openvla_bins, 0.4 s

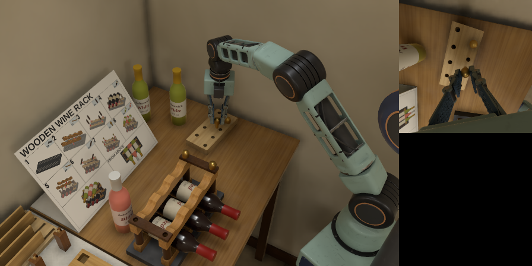R 61 -53 1430, -1 71 71, 100 5 -4, 22. Base. Camera 1070, 0 -71 -71

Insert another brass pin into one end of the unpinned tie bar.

75 153 70 129 108 107 22 128 128 128
